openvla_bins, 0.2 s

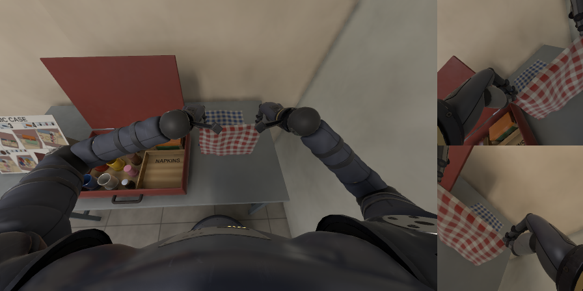R 164 -90 583, -6 33 94, -23 -92 31, 0, tips 16 43 123, 24 47 125, 6 49 125, -10 43 56, -22 42 51. L -67 -83 578, 4 33 94, -17 93 -32, 0, tips 16 -41 125, 25 -50 126, 6 -46 125, -10 -43 56, -22 -42 51. Base. Head -3 58. Camera 727, 0 -53 -85

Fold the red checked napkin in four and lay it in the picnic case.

128 133 134 128 128 128 0 128 128 128 128 128 128 128 128 128 128 128 128 128 128 128 128 133 133 128 128 128 0 128 128 128 128 128 128 128 128 128 128 128 128 128 128 128 128 128 128 128 128
